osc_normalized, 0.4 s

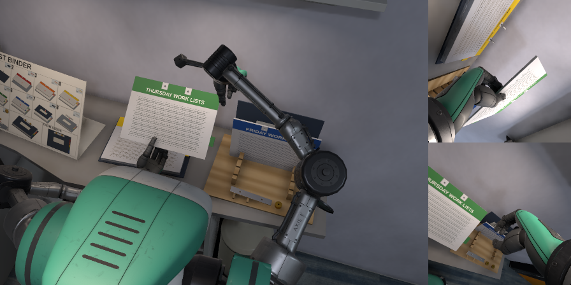R 534 -40 1280, -4 -8 -100, 100 -3 -4, 18, tips 15 30 124, 24 63 125, 6 63 125, -10 40 66, -21 39 59. L 504 171 1055, 66 -17 73, -74 -1 67, 0, tips 16 -40 124, 20 -54 125, 4 -53 124, -12 -51 121, -26 -49 108. Base. Camera -248 -171 2050, 62 12 -77, 25 -97 5

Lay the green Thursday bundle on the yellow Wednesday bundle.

[0.361, 0.279, -0.443, 0.082, -0.106, 0.195, 0.63, 0.000, 0.000, 0.000, 0.000, 0.000, 0.000, 0.000, 0.000, 0.000, 0.000, 0.000, 0.000, 0.000, 0.000, 0.000, 0.089, 0.402, -0.251, 0.037, 0.534, 0.039, 1.00, 0.000, 0.000, 0.000, 0.000, 0.000, 0.000, 0.000, 0.000, 0.000, 0.000, 0.000, 0.000, 0.000, 0.000, 0.000, 0.000, 0.000, 0.000]
